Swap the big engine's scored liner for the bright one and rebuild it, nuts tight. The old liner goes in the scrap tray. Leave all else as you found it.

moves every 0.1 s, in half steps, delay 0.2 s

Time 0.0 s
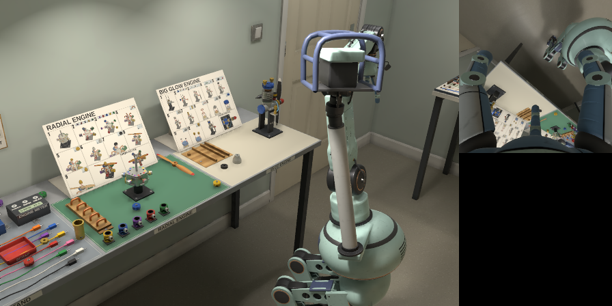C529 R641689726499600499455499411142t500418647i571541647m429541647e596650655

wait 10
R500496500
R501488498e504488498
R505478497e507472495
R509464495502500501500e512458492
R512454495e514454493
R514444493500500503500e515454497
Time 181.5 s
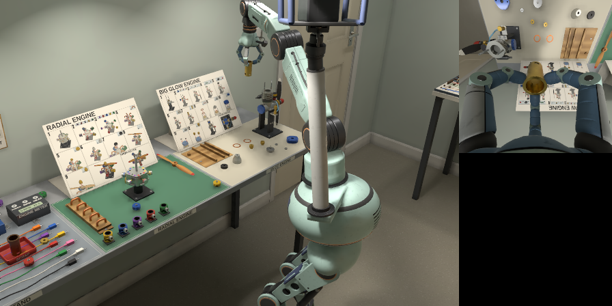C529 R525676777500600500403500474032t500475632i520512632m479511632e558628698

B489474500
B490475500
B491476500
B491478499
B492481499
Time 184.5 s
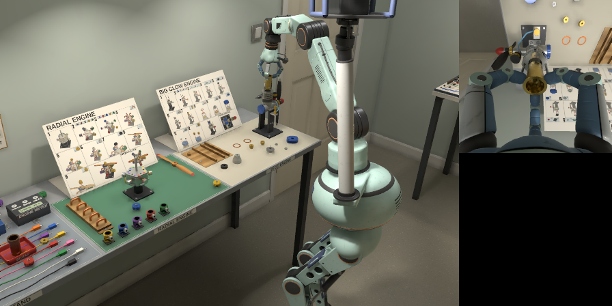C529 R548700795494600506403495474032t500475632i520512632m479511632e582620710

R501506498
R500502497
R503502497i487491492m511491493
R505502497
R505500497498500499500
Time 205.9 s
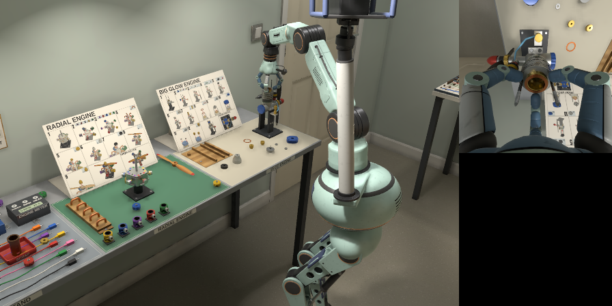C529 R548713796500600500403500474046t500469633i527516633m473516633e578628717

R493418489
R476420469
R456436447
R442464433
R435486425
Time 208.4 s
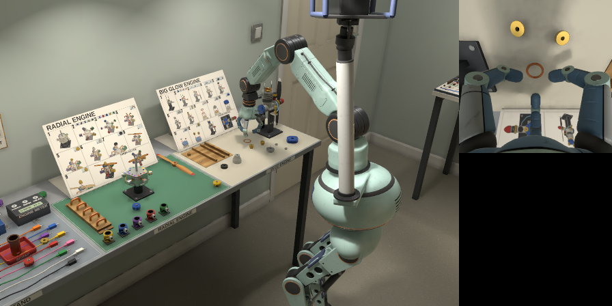C529 R525759769500600500403500474046t500469633i527516633m473516633e561638715

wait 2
R500514500
R499528502
R499536502
R502538501
R502532501
R500522500
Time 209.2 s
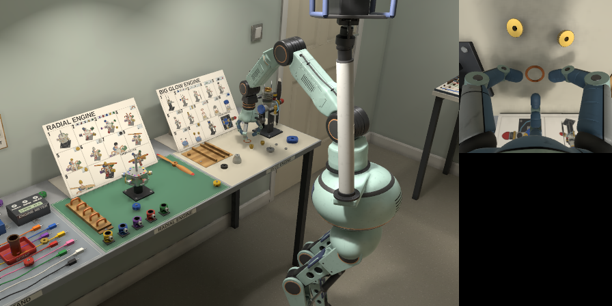C529 R525765769500600500403500474046t500469633i527516633m473516633e559642717

R500514500
R500512500
hold
Rt500499500
hold
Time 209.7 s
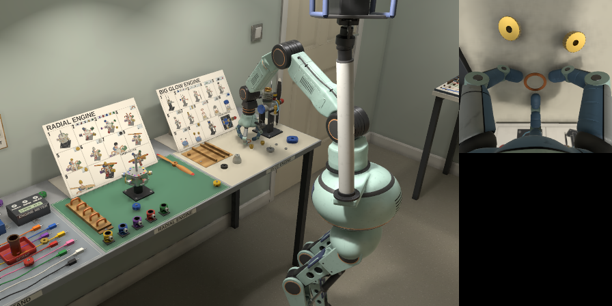C529 R525770769500600500403500474045t500470633i527515632m473516633e559644718

hold
R500504500
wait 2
Rt500509500i496498500m504497500
hold
Rt500506500m504498500
Rt500502500i496498500m504498500
Rm504498501
Ri497498501
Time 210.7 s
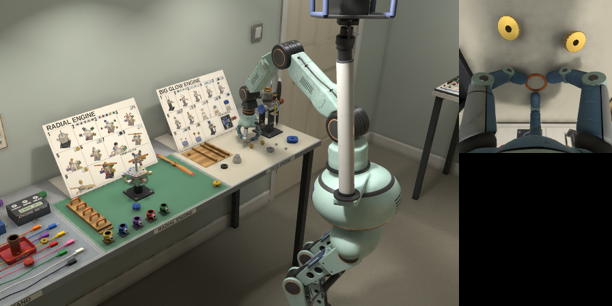C529 R525770769500600500403500474034t500477632i523513632m477513632e559644718

R501502498t500499500i498499500m502499499
Rt500501499i496498498m504498498
hold
R502502501t500504499i496497498m505498498
hold
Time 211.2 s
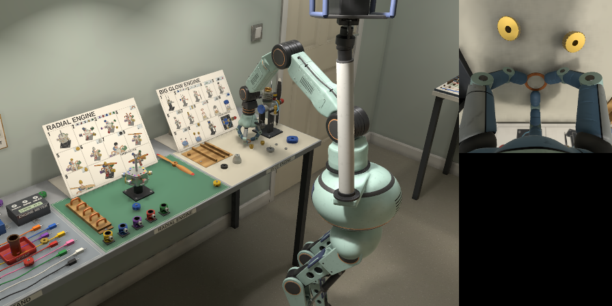C529 R525770769500600500403500474032t500476632i521512632m479512632e559644718

hold
R500502500t500503499m505497498
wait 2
R500498500
R500494500
R500488500
R500480500
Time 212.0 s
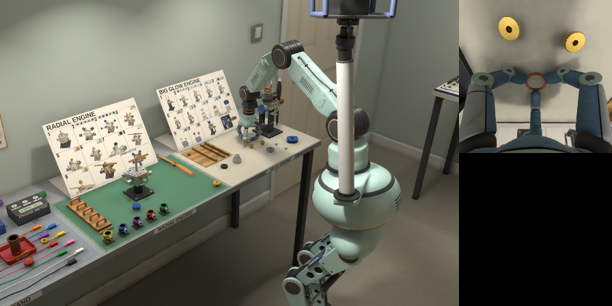C529 R525769769500600500403500474031t500477633i521512632m480512633e559644718

R500468500
R501454498
R501432498
R500410500
R500394500
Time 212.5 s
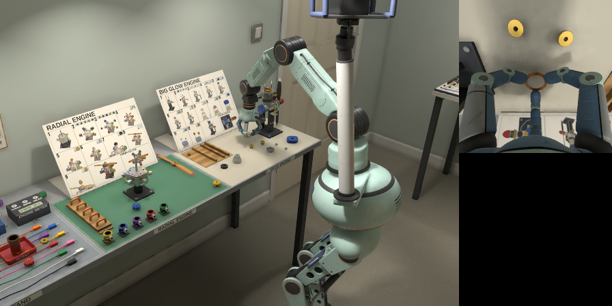C529 R525758769500600500403500474031t500477633i521512632m480512633e561637714

R501392498t500503498m504496497
R501390498
R501390498
R500390500
R500392500
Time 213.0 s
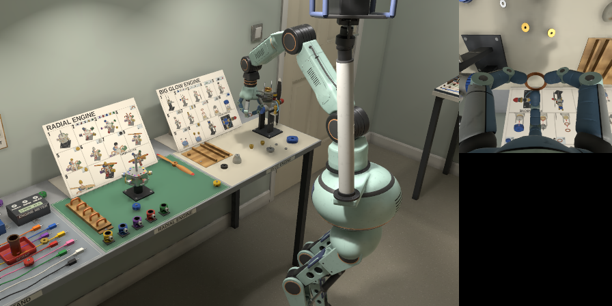C529 R525729769499600500403500474031t500476633i521512632m479511633e568623705

R503390503
R509394508
R522400524
R536412541
R552440559
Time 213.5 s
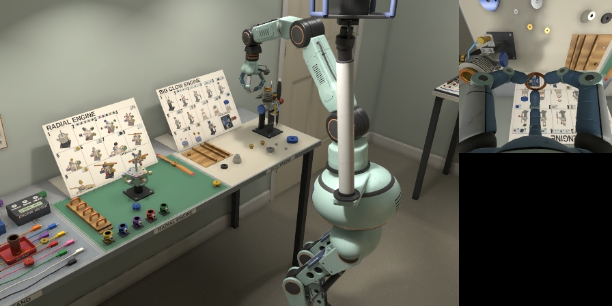C529 R527699771499600500403500474031t500476633i521512632m479511633e574617699

R562468573
R564494577
R562508573
R551522558501500498500
R536532544
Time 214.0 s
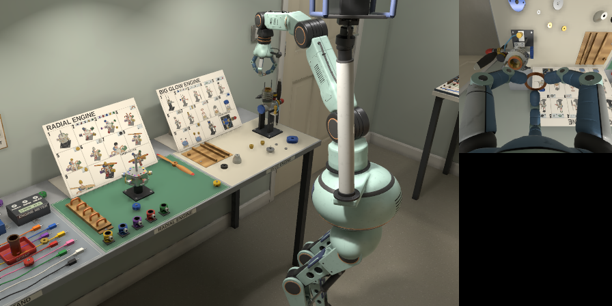C529 R543692789499600499403499474031t500476633i521512632m479511633e578622710

R518532523
R506526508t500504497i497497498m504498498
R500514500
R500506500
hold
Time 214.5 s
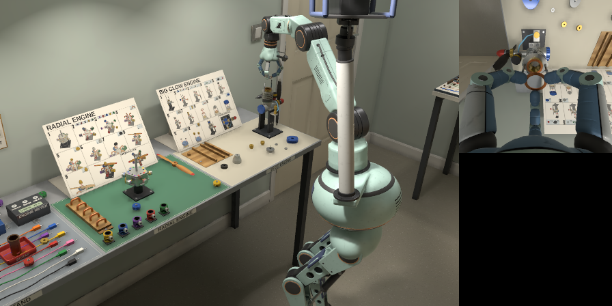C529 R548698795500600500403500474032t500476632i521512632m479511633e579625715

hold
hold
R499516502
R499534504
R499546504
R500548503
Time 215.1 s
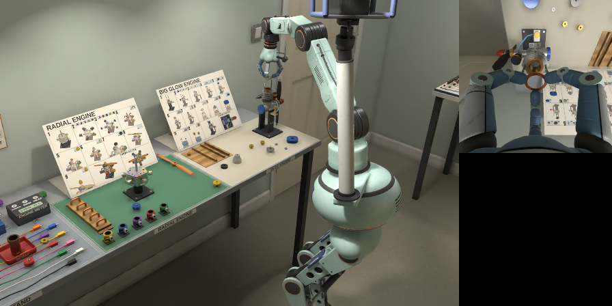C529 R548701796500600500403500474032t500476632i521512632m479511633e579626715

R502542501
R500528500
R500516500
R500510500
R500506500
